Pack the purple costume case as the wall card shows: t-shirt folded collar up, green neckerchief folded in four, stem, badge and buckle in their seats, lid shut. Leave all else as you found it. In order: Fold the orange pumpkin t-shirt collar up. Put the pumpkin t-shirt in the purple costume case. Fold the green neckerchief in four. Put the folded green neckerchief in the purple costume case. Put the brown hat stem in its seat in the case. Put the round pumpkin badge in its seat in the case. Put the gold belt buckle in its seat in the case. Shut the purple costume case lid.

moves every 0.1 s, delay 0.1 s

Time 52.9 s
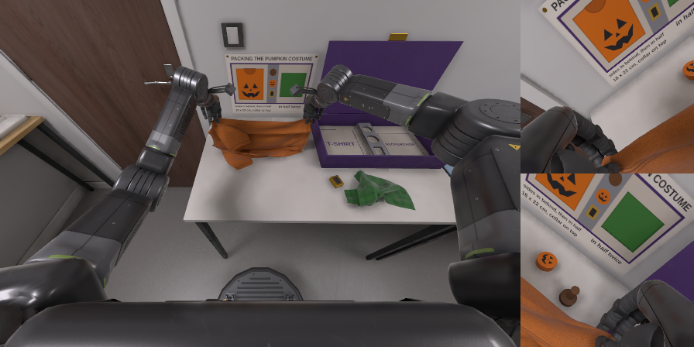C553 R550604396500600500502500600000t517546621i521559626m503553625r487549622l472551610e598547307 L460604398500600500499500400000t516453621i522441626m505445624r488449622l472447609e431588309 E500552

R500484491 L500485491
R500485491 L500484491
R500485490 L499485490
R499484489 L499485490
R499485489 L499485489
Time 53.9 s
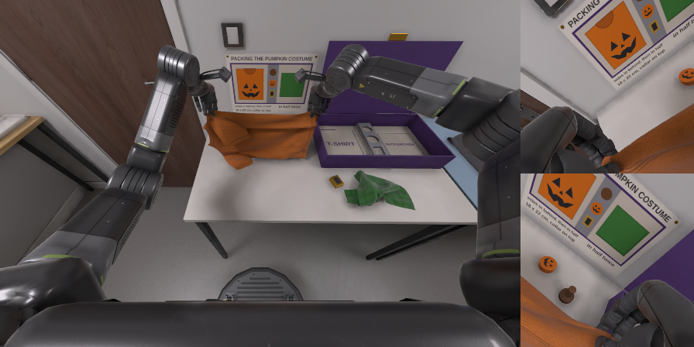C553 R550590387500600500502500600000t517546621i521559626m503553625r487549622l472551610e604541303 L460590390501600500498500400000t516453621i522441626m505445624r488449622l472447609e428587309 E500552

R499492493 L500492493
R500495496
hold
hold
hold
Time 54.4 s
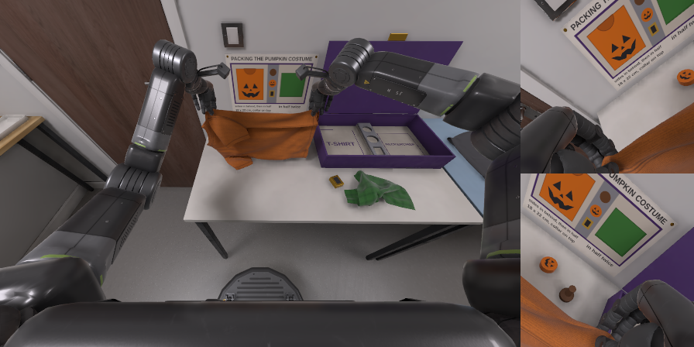C553 R550588385500600500502500600000t517546621i521559626m503553625r487549622l472551610e604540302 L460588388501600500498500400000t516453621i522441626m505445624r488449622l472447609e428586309 E500552

hold
hold
hold
hold
hold
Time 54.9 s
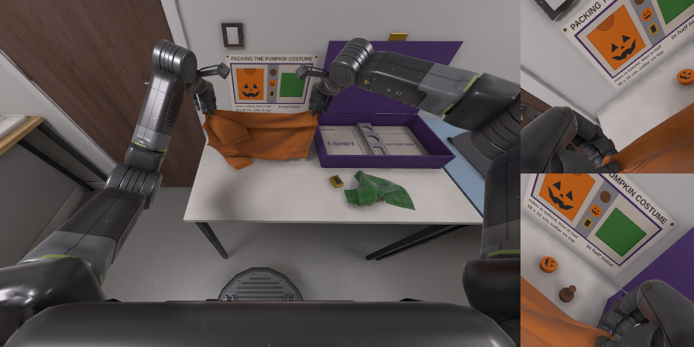C553 R550588385500600500502500600000t517546621i521559626m503553625r487549622l472551610e604540302 L460588388501600500498500400000t516453621i522441626m505445624r488449622l472447609e428586309 E500552

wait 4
R500500500 L500500501
R500501503 L500501503
R499503506 L499503506
R499504508 L499504508501499501500
R499505509 L499505510
R500506510 L500505510
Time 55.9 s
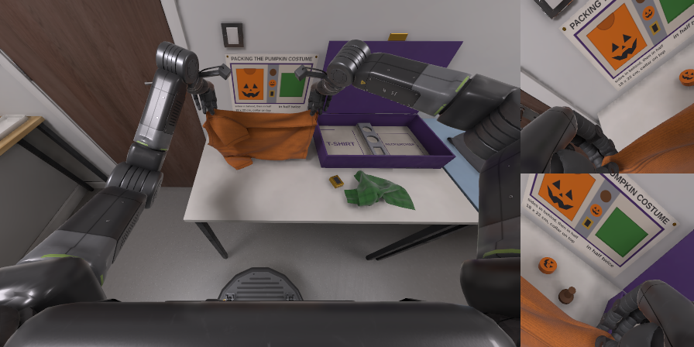C553 R550590389500600500502500600000t517546621i521559626m503553625r487549622l472551610e602541304 L460590391500600500499500400000t516453621i522441626m505445624r488449622l472447609e429586310 E500552

R500506511 L500506511
R500506511 L500506511
R500505511 L499506511
R500506511 L499506511
R500506511 L499506510
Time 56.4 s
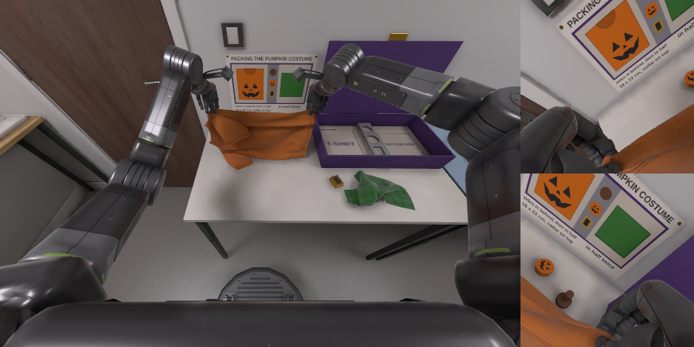C553 R550594395500600500502500600000t517546621i521559626m503553625r487549622l472551610e598543307 L460594397500600500499500400000t516453621i522441626m505445624r488449622l472447609e431584311 E500552

R500506511 L500506510
R499505510 L500506511
R500506510 L499506511
R500506511 L499506511
R500506511 L500506510
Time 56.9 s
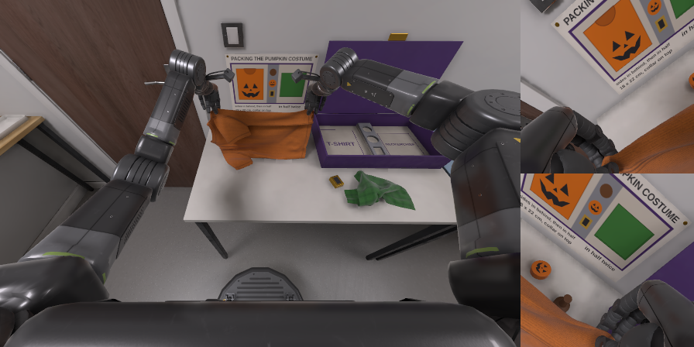C553 R551597401500600500502500600000t517546621i521559626m503553625r487549622l472551610e594546309 L460597403500600500499500400000t516453621i522441626m505445624r488449622l472447609e433582312 E500552

R500506511 L500506510
R499506510 L499506510
R499506510 L499506511
R499506510501500499500 L500506511
R500506511 L500506510
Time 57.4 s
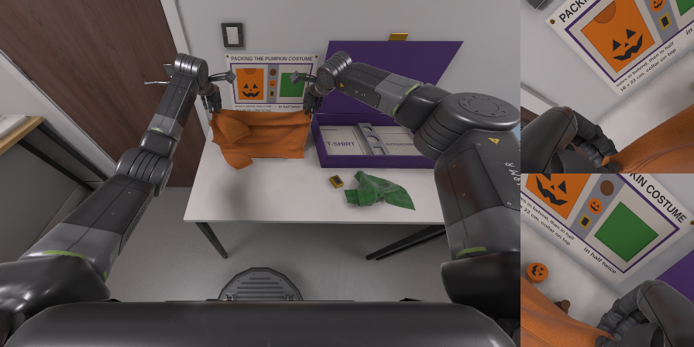C553 R551601406500600500502500600000t517546622i521559626m503553625r487549622l472551610e588548312 L461601409500600500499500400000t516453621i522441626m505445624r488449622l472447609e437578314 E500552

R500506511 L500507510
R500507510 L499507510
R500507510 L500507510
R500507510 L500507510
R500506510 L500506510
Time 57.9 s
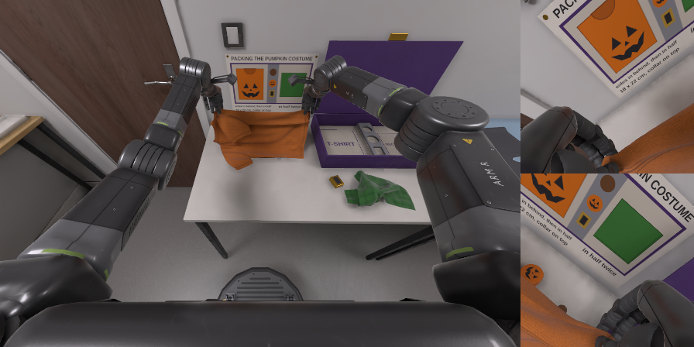C553 R551605412501600500502500600000t517546622i521559626m503553625r487549622l472551610e581551314 L461605415500600500499500400000t516453621i522441626m505445624r488449622l472447609e441573316 E500552

R500507509 L500506509
R500505508 L500505507
R499504506 L499504505
R499503503 L499503503
L499501501
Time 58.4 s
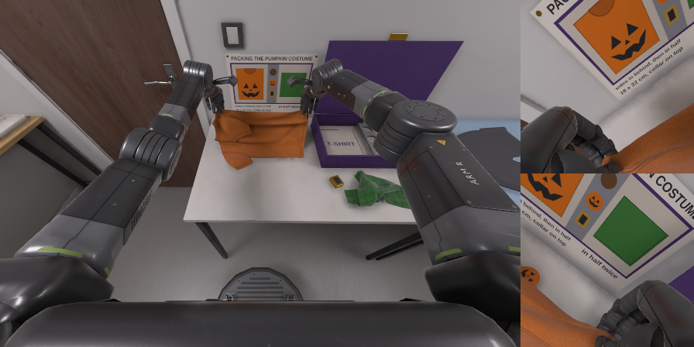C553 R551608416501600500502500600000t517546622i521559626m503553625r487549622l472551610e573554316 L461608419500600500499500400000t516453621i522441626m505445624r488449622l472447609e445567317 E500552

hold
hold
hold
hold
hold
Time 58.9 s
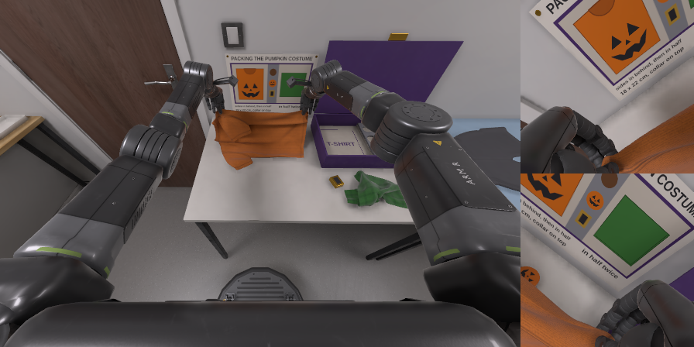C553 R551609417501600500502500600000t517546622i521559626m503553625r487549622l472551610e573554316 L461609419500600500499500400000t516453621i522441626m505445624r488449622l472447609e445567318 E500552

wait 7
R500498499e494508500
Re493512500
hold
Re495510500
R500499497500500500500
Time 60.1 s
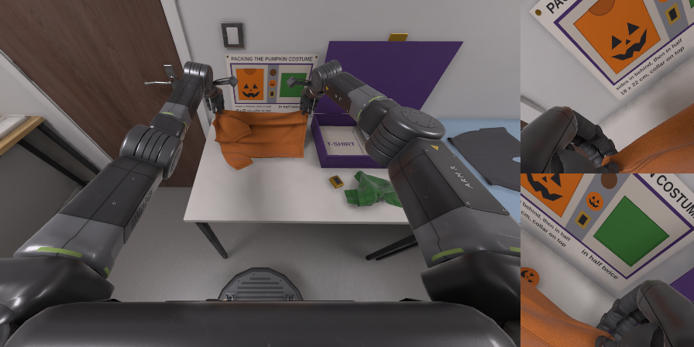C553 R551609417501600500502500600000t517546622i521559626m503553625r487549622l472551610e572558316 L461609419500600500499500400000t516453621i522441626m505445624r488449622l472447609e445567318 E500552

R500501495e500510499 L500499495
R500500494501499500500e507509496 L500500493501500500500
R500502490503499500500 L500503490503500500500
R500503488504498500500 L500504487504500500500
R501505486504498500500 L500505485504500500500
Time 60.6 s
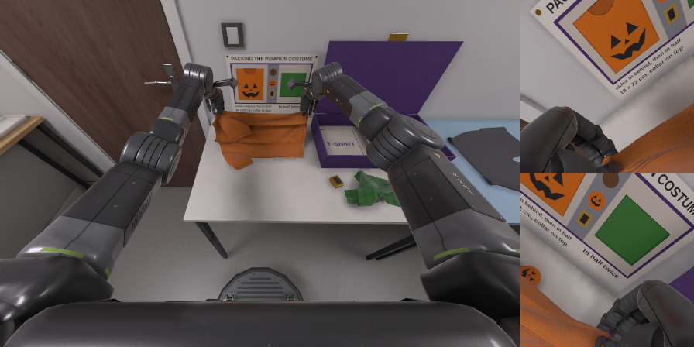C553 R551609415501600503501497600000t517546622i521559626m503553625r487549622l472551610e579563314 L461610417500600503499503400000t516453621i522441626m505445624r488449622l472447609e441576315 E500552

R500506485504498501500 L500506484504500500500
R500507484504498501500 L500507484504500500500
R500507484504498501500 L500507484504501500500
R500507485504498500500 L499507485505501500500
R500508485505498500500 L499508485505500500500
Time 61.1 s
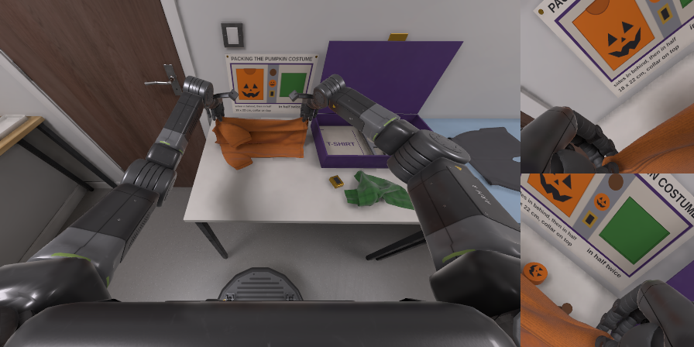C553 R551613408500600510497490599000t517546621i521559626m503553625r487549622l472551610e590568309 L461613410500600510498510400000t516453621i522441626m505445624r488449622l472447609e434589309 E500552

R499508485505498501500 L499508485505500500500e488519486
R500509485505498501500 L500508485505500499500e488518486
R499508486505497501500 L500509486505500499500
R500509486505497500500 L500510486505500500500
R500509486505498500500 L499510486505500500500
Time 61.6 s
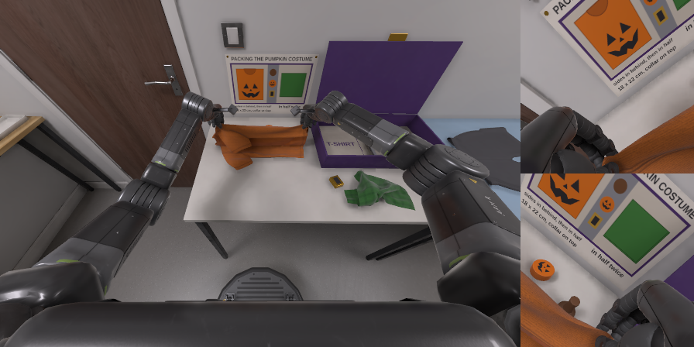C553 R551618402498598518494482598000t517546621i521559626m503553625r487549622l472551610e598572303 L461618404500598519498519402000t516453621i522441626m505445624r488449622l472447609e429599301 E500552

R500510486505498501500 L499510486505500500500
R500510486505498501500 L499510487505500500500
R500510487505498501500 L500510487505500500500
R499510488505498500500 L500510488505500500500
R500510488505498501500 L500510488505500500500
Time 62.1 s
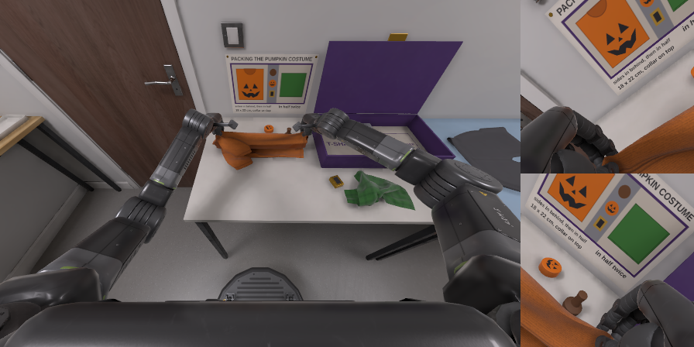C553 R551623397497596527490473596000t517546621i521560626m503553625r487549622l472551610e604577297 L460623399500596527498527404000t516453621i522441626m505445624r488449622l472447609e425607294 E500552

R500510488505498501500 L499510489505500500500
R500510489505498501500 L499510489505500500500
R500510489505497501500 L499510489505500500500
R499509489505497501500 L500510489505500500500
R492508490505496501500e496530484 L499510490505500500500
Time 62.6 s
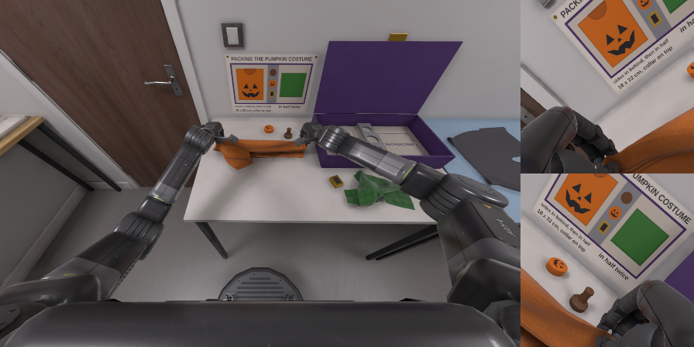C553 R551628392494594535487465593000t517547621i521560626m503553625r487549622l472551610e608583292 L460628394500594535498535406000t516453621i523441626m505445625r488449622l472447609e423613286 E500552

R493507491505497501500e485554474 L500510490505500500500
R492505492505497501500e469570468 L499509491504500499500
R495502494505498500500e453572465 L499509491504500500500
R503507492504499500500e439568462 L500507492504500500500l500501500
R511516489503501500500e451550463 L500509491504500500500
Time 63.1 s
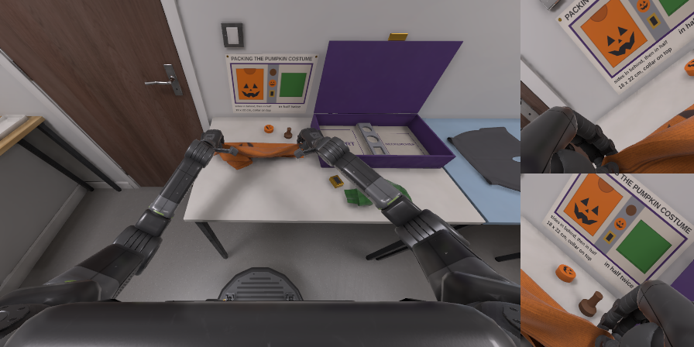C553 R547630389491590542483457589000t517547621i521560626m503553624r487549622l472551610e591612278 L460633390500591542498542409000t516453621i523441626m505445625r488449622l472447609e422617279 E500552

R512520487504501500500e476528470 L500510490505500500500
R505514488505499500500i498471486e495513479 L500511489505500500500
R501512489505498501500 L500512488505500500500m500512494
R499512489505498502500 L500512489505500500500i497527487
R499512489505498501500 L500512489505500500500
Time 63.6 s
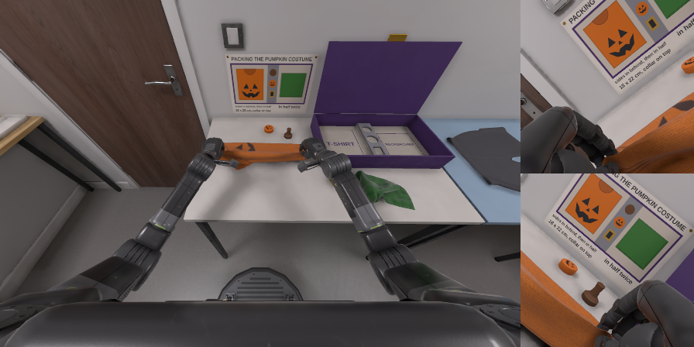C553 R551639384490587548482451586000t517547621i521560627m503553624r487549622l472551610e586621266 L460639386500587549498549413000t516453621i522441626m505445625r488449622l472448609e423621271 E500552

R499511488505498501500 L500511488505500500500
R500510488504498501500 L500511487505500500500
R500510487504498501500 L500510487504500500500
R500508486 L500509486503500500500
R500508485502499501500 L500507486502500500500
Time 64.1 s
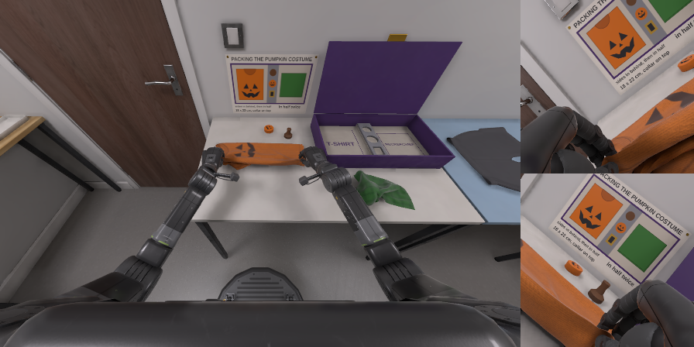C553 R550644378487583554480445581000t517547621i521560627m503553624r487549622l472551610e588623259 L460644380500583555498555417000t516453621i522441626m505445625r488449622l472448609e424625262 E500552

R500506485502499501500e498506483 L499506485502500500500
R500505486e496506484 L499505486
R499504487e496505485 L500504486
R500502489e499503488 L500503489
R500501491e499502491 L500502491
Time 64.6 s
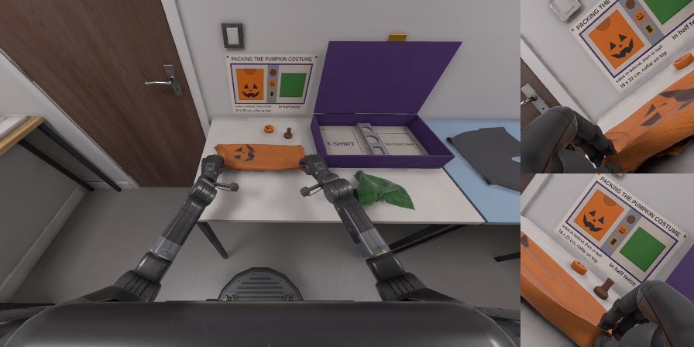C553 R550647372485582555480443580000t517547621i521560627m503553624r487549622l472551610e587625252 L460647374501582557498557418000t516453621i522441626m505445625r488449622l472448609e425627255 E500552

R500501494e500501494 L499500495
L499500497
hold
R500499500
hold
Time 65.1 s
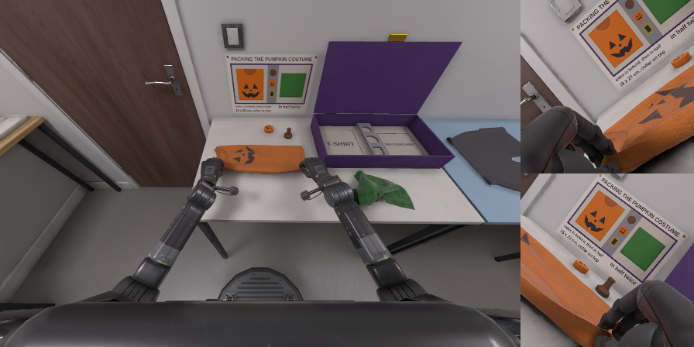C553 R550647370485582555480443580000t517547621i521560627m503553624r487549622l472551610e587625250 L460648372501582557498557418000t516453621i522441626m505445625r488449622l472448609e424628254 E500552

hold
hold
R500500501 L501500501
L501500502
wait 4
R500499498 L500499497
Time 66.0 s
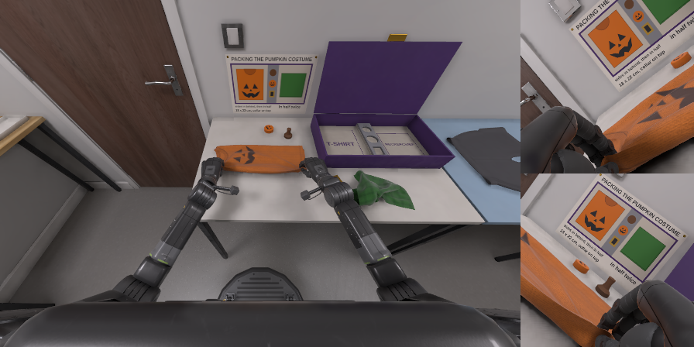C553 R550648370485582555480443580000t517547621i521560627m503553624r487549622l472551610e587625251 L460648373501582557498557418000t516453621i522441626m505445625r488449622l472448609e425628254 E500552

R500499496 L500499495
R500499494 L499500494e495500496
R500500494 L499499494
R501500494 L500500494
R501499495 L500499495501500499500
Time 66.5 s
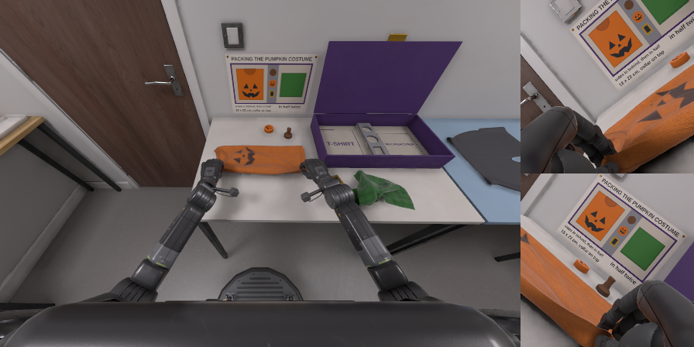C553 R550647368485582555480443580000t517547621i521560627m503553624r487549622l472551610e587625248 L460647370501582557498557418000t516453621i522441626m505445625r488449622l472448609e423628252 E500552

R500499496 L499500497
hold
hold
L500499500
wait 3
Rt504533478
Rt503527484i498475489m502491496r500501500l500501500 Lt504473485i498523490m500510496l500499500
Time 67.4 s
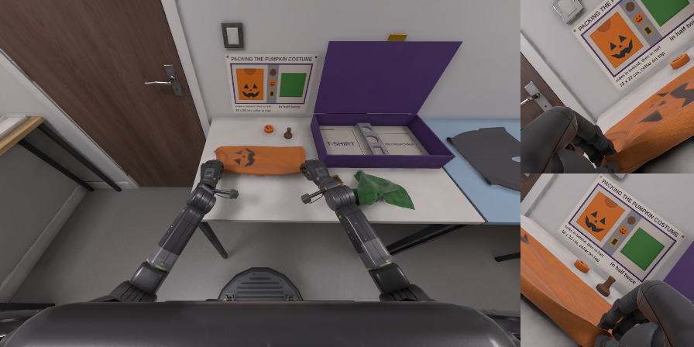C553 R550647367485582555480443580000t517547621i521560627m503553625r487549622l472551610e587626247 L460648369501582558499558418000t516453621i522441626m505445625r488449622l472448609e423628251 E500552

R500499500t500510496i499485495m501497499r500504500l500504500 Lt501490496i499513495m499504498r500496500l500495500
Rt498492502i499497498m501504500r500508500l500506500 L500499499t499508502i499503498m499498500r500492500l500493500
R500498500t497491503i499496499m500503500r500506500 Lt499510503i499502499m500498500r500494500l500494500
R500498499501500500500t497484503i499502499m500508500r500509500l499509500 L499498499499500500500t499516503i499497500m500493501r500492500l500493500
R500498499t498490502i500501500m500503501r500503500l500504500 Lt499510502i500498500m500497501r500498500l500497500
Rt500492500i500506500m500506500r500506500l500507500 L500497500t500508500i500494500m500494500r500494500l500493500
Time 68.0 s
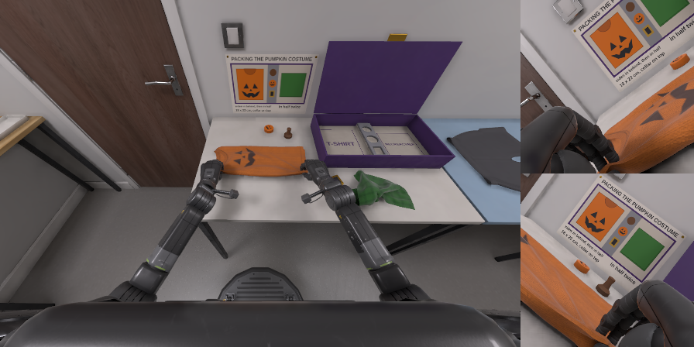C553 R550647367485582556480442579010t515534625i521559625m504560625r487560622l472561610e587626247 L460647369501582557499557418012t515467625i521440626m504440625r488440622l472439609e423628251 E500552

R500498500t500501499i500501500m500501500r500501500l501501500 Lt500499500i500499500m500500499r500499500l500498500
R500498500t501497500i500506500m500505500r500506500l500506500 L500498499t500503500i500495500m500495500r500494500l500494500
R500498500t501500500i500502500m500501500r500502500l500502500 Lt500500499i500499500m500499500r500498500l500499500
R500498499t500494500i500507500m500506500r500506500l500507500 L499498499t500506499i500493500m500493500r500493500l500494500
R499497499t500499500i500501500m500501500r500501500l500501500 Lt500501500i500499500m500499500r500499500l500499500
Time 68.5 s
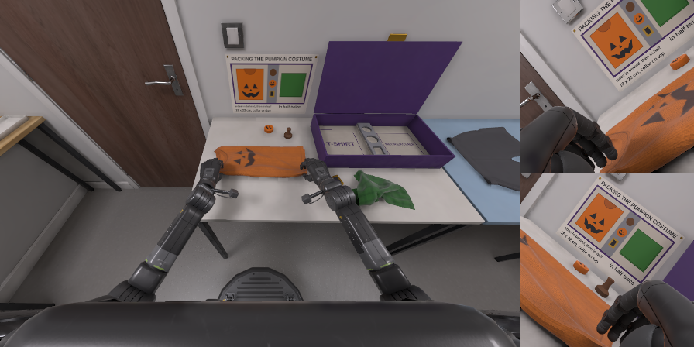C553 R550647367485582556480442579020t515530625i521564625m504564625r487565622l472567610e587626247 L460647369501582557499557418020t515471624i521436625m504435625r488435622l472433609e423628251 E500552

Rt500494500i500505500m500505500r500505500l500505500 L500498500t500506500i500495500m500495500r500495500l500494500
Rt500499500i500501500m500501500r500501500l500501500 Lt500502500i500498500m500498500r500499500l500498500
R500499500t500494500i500506500m500506500r500506500l500506500 L500498500t500507500i500493500m500493500r500493500l500493500
Rt500492500i500508500m500508500r500508500l500508500 Lt500507500i500493500m500493500r500493500l500493500
hold
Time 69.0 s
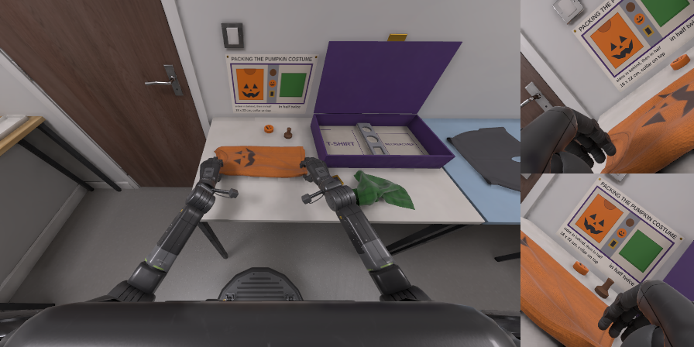C553 R550646366485582556480442579033t515523625i521571626m504571625r487571622l472573610e587626247 L460646368501582557499557418035t515478624i521428625m504428625r488427622l472425609e422628251 E500552

hold
hold
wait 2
R500496499499500499500t500499500m500501500 L500496498499500500500t501502500i500499500m500499500r500499500l500499500
R500492497t500498500i500502500m500502500r500502500l500502499 L500493497t501503500i500497500m500497500r500498500l500498500
R500487495498500499500t500496500i500504500m500503500r500504500l500504500 L500488496498500501500t500504500i500496500m500496500r500496500l500496500
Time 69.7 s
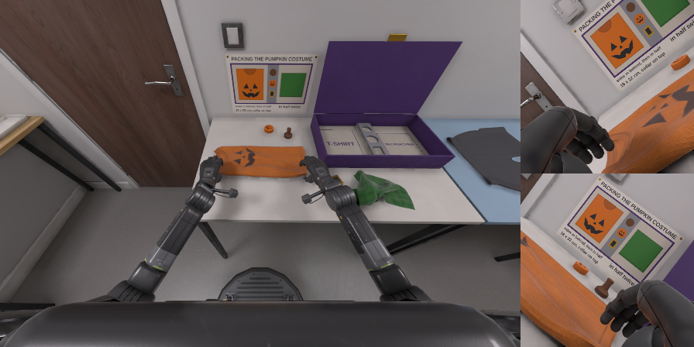C553 R550645366486582555480443580045t515517625i521576626m504577625r487577622l472579610e587625247 L460645368501583556499556417045t515483624i521423625m504423625r488423622l472421609e422627251 E500552

R500486494497500499500t500498500i500502500m500502500r500502500l500502500 L500486495497500501500t500502500i500498500m500498500r500498500l501498500
R501482494496500499500t500496500i500504500m500504500r500504500l500504500 L500482494497500500500t500504500i500496500m500496500r500496500l501496500
R501481494496500499500t500498500i500502500m500502500r500502500l500502500 L500482494497500500500t500502500i500498500m500498500r500498500l500498500
R500479494496501499500t500496500i500504500m500504500r500504500l500504500e499499503 L500480494496500500500t500504500i500496500m500497500r500496500l500497500
R500480495495502499500t500498500i500502500m500502500r500502500l501502500e493502504 L500480494495500500500t500502500i500498500
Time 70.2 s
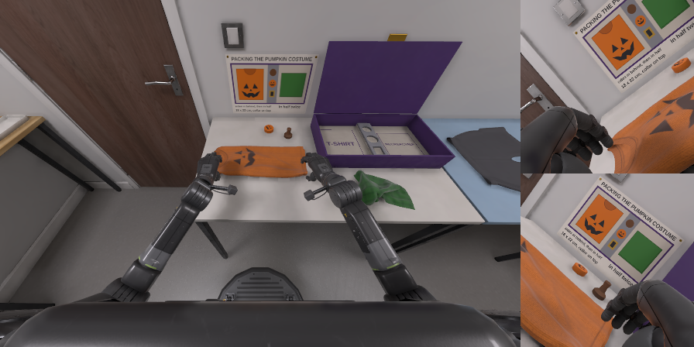C553 R551638363487585551479448583054t515513625i521581626m504581625r487582622l472584609e589625247 L460638365501585553499553415054t515488624i521419625m504418625r487418622l472416609e418626254 E500552

R500479495495502499500t500497500i500503500m500503500r500503500l501503500e490503506 L500479495494500500500t500503500i500497500m500497500r500497500l500497500
R500480495495502499500e490503507 L500480496494500500500
R500481496495502499500t500497500i500502500m500502500r501502500e490502508 L500480497495500500500t500502500i500498500m500498500r500498500l500498500
R501482497495502499500i500502500m500502500r501502500l500501500e491501510 L500482497496500500500t500502500i500498500m500498500r500498500
R501485498496501499500e494501509 L500485497497500500500
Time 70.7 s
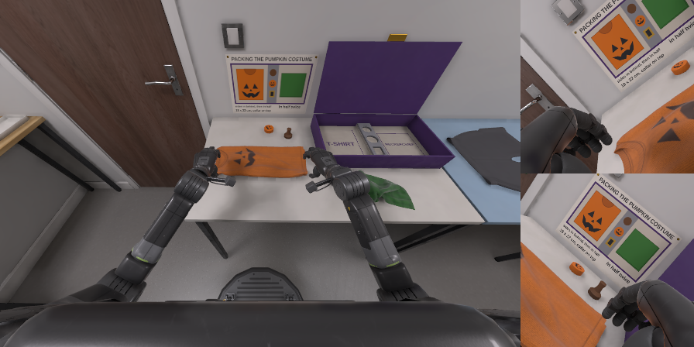C553 R551629360490589544481455587061t515509625i521585626m504585625r488585622l473588609e585626251 L460629363500589545499545411061t515491624i521415625m504415625r487414622l472411609e416624259 E500552

R501490498497501499500r500501500 L500489498497501500500
R500494499 L500494499
hold
hold
hold
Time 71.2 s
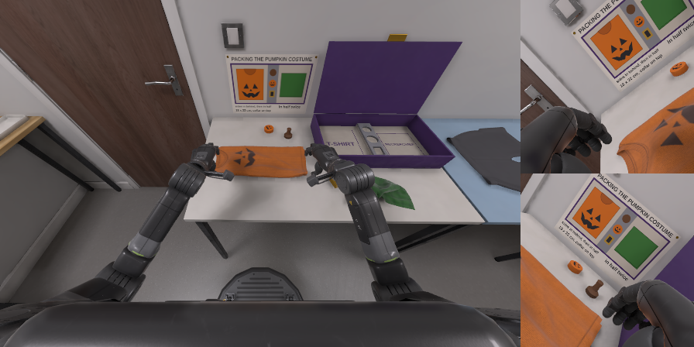C553 R551625360492591541482458589063t515508625i521586626m504586625r488587622l473589609e584626253 L460625362501591542498542409063t515492624i521414625m504414625r487413622l472411609e415623261 E500552

R501493503503500501500e505498502
R502487507506500501500e514494504
R503480512509499502500e523489507
R504476515511499502500e528485509
R505473518513499503500e524486509
R505470519515499504500
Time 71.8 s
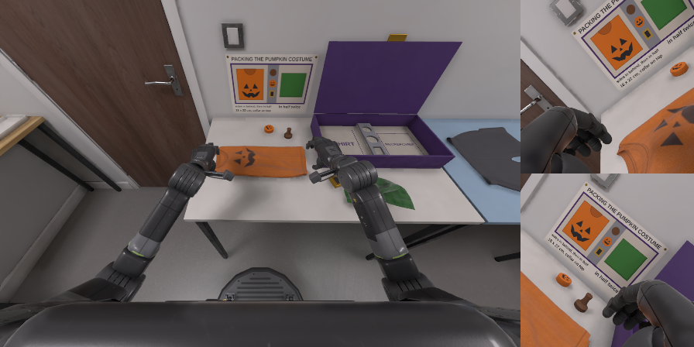C553 R553617365489585552482447583063t515508625i521586626m504586625r488587622l473589609e594621256 L460625362501591542498542409063t515492624i521414625m504414625r487413622l472411609e415623261 E500552

R505468520515498504500
R505468520515498504500
R505471519514499503500
R504474517513499503500
R503478514511499503500
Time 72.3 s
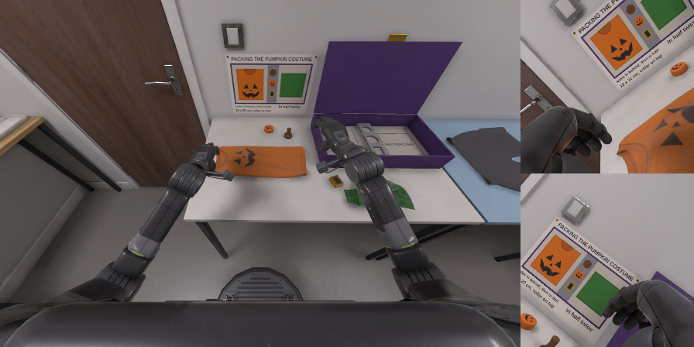C553 R555602375483569571484428567063t515508625i521586626m504586625r488587622l473589609e596618260 L460625362501591542498542409063t515492624i521414625m504414625r487413622l472411609e415623261 E500552

R502483511508499502500
R501490506505500501500
hold
hold
hold
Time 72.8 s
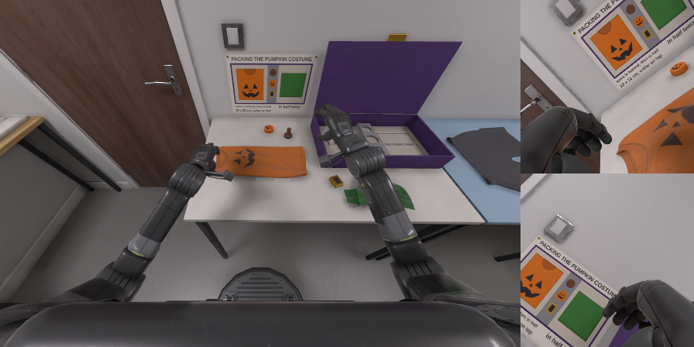C553 R556596379481561577485421559063t515508625i521586626m504586625r488587622l473589609e595618262 L460625362501591542498542409063t515492624i521414625m504414625r487413622l472411609e415623261 E500552

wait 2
R499499500500499501500
R498498499499499502500
R496497499499498504500
R493496499499497507500
R490495499499496510500
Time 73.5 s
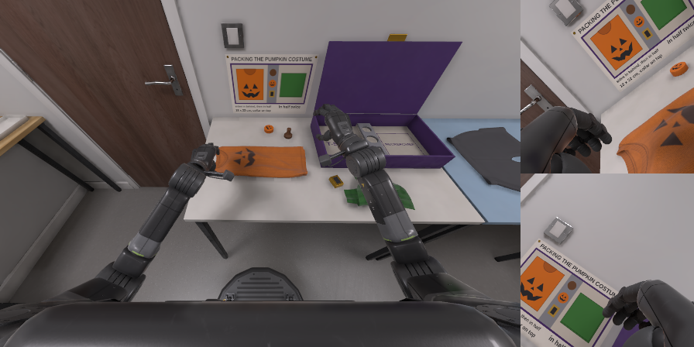C553 R554595379476561576488421560063t515508625i521586626m504586625r488587622l473589609e596617262 L460625362501591542498542409063t515492624i521414625m504414625r487413622l472411609e415623261 E500552

R487493499498495513500
R485491498498494515500
R484489497497493518500
R483487497497492520500
R483484497496491523500
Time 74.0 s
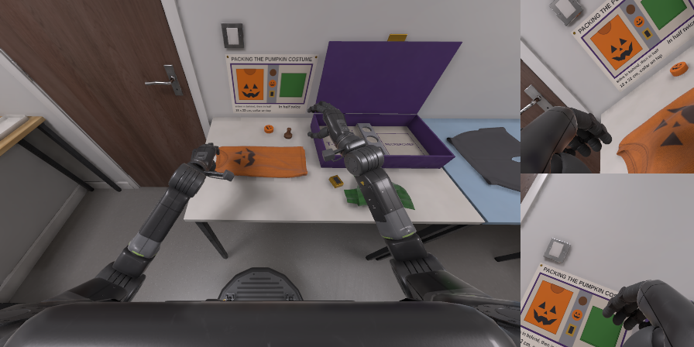C553 R546591378453554570503422562063t515508625i521586626m504586625r488587622l473589609e596617264 L460625362501591542498542409063t515492624i521414625m504414625r487413622l472411609e415623261 E500552

R483482496495490525500
R483480495494490528500
R484478495493489529500
R486476495492489532500
R489473496491488534500e504493508
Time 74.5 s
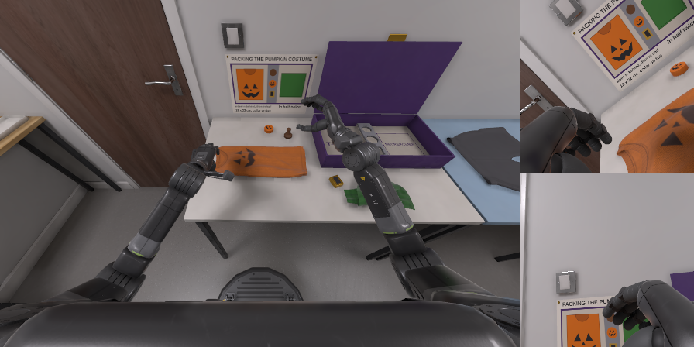C553 R537580376421529554526436572063t515508625i521586626m504586625r488587622l473589609e596615267 L460625362501591542498542409063t515492624i521414625m504414625r487413622l472411609e415623261 E500552

R492472496490488536500e505493508
R496470498488487537500 L500499499
R500471500487487539500
R505470502486487540500e501494509
R509472504484487542500e501494508
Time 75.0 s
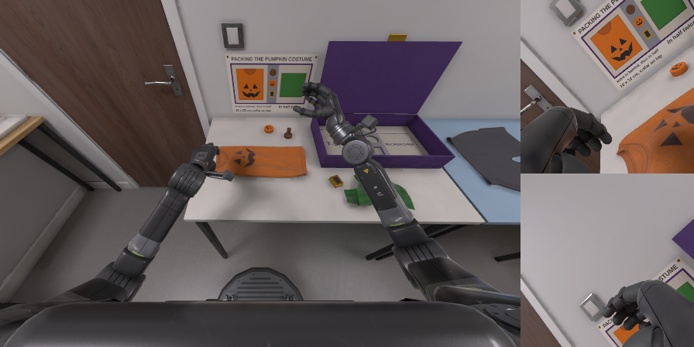C553 R535565375408481534538474588063t515508625i521586626m504586625r488587622l473589609e598612271 L460625362501591542498542409063t515492624i521414625m504414625r487413622l472411609e415623261 E500552

R514473507483487543500e502493509
R517477511482488544500
R521482515480488545500
R524487518479488546500
R526493520478489546500
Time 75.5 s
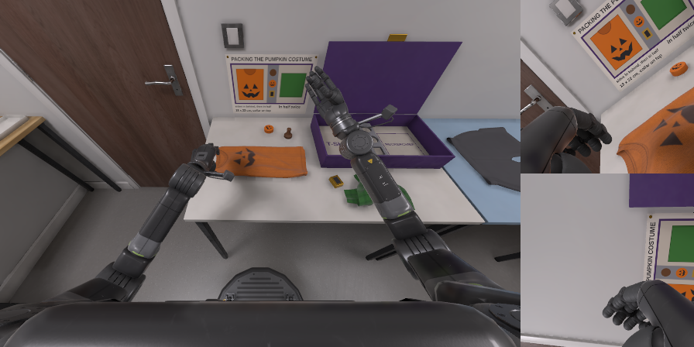C553 R545552380437429532518527595063t515508625i521586626m504586625r488587622l473589609e598609276 L460625362501591542498542409063t515492624i521414625m504414625r487413622l472411609e415623261 E500552

R526500522477489546500
R527506524477490546500
R525512525476491546500
R522515525476492545500
R518516523476493543500
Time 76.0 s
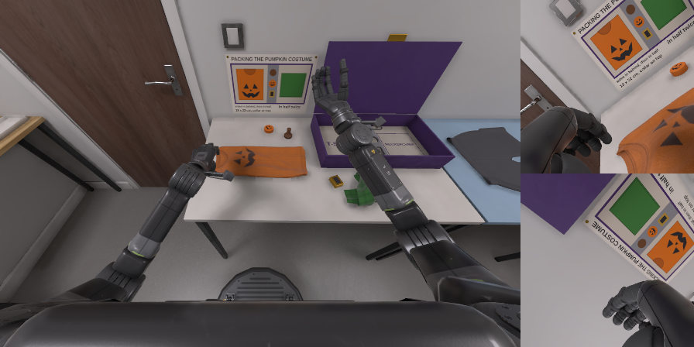C553 R560556393494418557468556577063t515508625i521586626m504586625r488587622l473589609e600605280 L460625362501591542498542409063t515492624i521414625m504414625r487413622l472411609e415623261 E500552

R513515520477494540500
R508512517477495537500
R502510514478495533500
R498509511478495531500
R494510507477495529500e505482512
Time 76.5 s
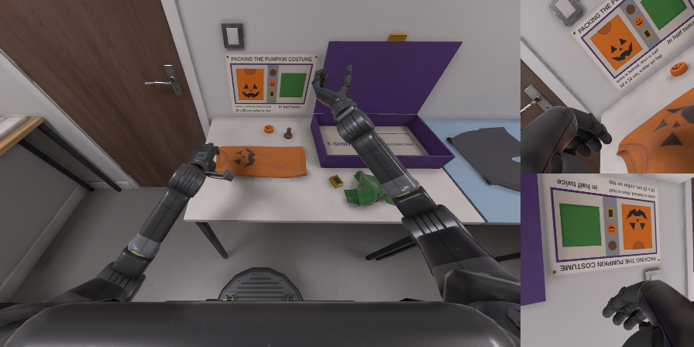C553 R565564403530453583429547552063t515508625i521586626m504586625r488587622l473589609e603596286 L460625362501591542498542409063t515492624i521414625m504414625r487413622l472411609e415623261 E500552

R491512504476495527500
R489517503475496526500
R492525503473498525500
R496533503470501524500e501482512
R499540501466503523500e501481512
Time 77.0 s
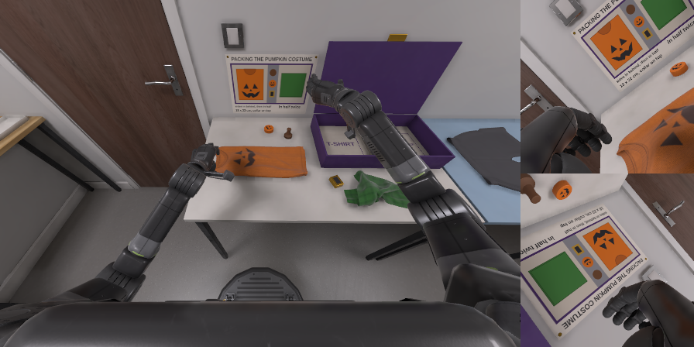C553 R562577406536508593410528532063t515508625i521586626m504586625r488587622l473589609e604589292 L460625362501591542498542409063t515492624i521414625m504414625r487413622l472411609e415623261 E500552

R503544499464506523500e499482513
R504546495463508522500e496485512
R504543490464509521500e495486512
R502536486466509519500e495486511
R500529483468509518500e495487510
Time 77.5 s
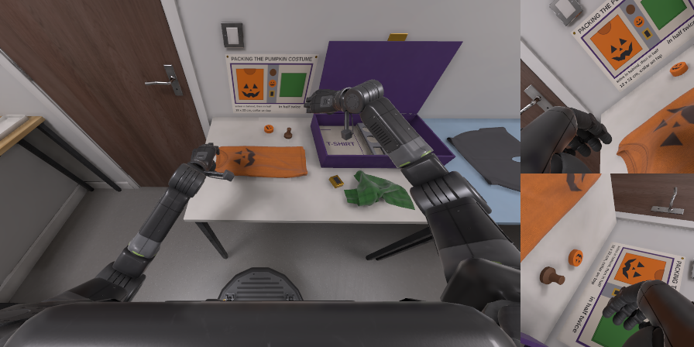C553 R564601402531570564406512533063t515508625i521586626m504586625r488587622l473589609e602581297 L460625362501591542498542409063t515492624i521414625m504414625r487413622l472411609e415623261 E500552

R498521481470508517500e495487509
R498514480472508516500e495487509
R497509481475507514500e495488508
R496504482478506513500e496489507
R495501483480505512500e496490507
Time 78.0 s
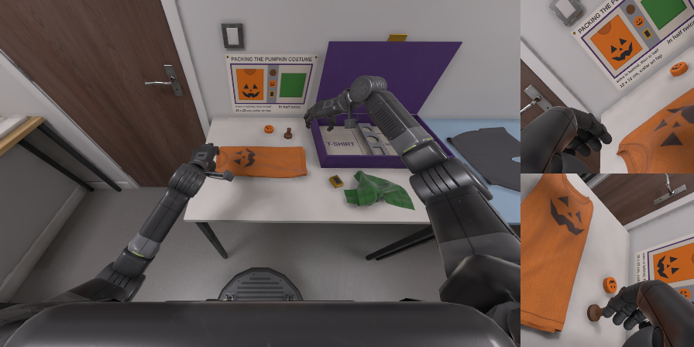C553 R562610391514596523409504541063t515508625i521586626m504586625r488587622l473589609e600575301 L460625362501591542498542409063t515492624i521414625m504414625r487413622l472411609e415623261 E500552

R496497485482504511500e496491506
R496496487485504509500e496493505
R497495489487503507500e497493504
R497495490490503506500e499494503
R498495492492502505500
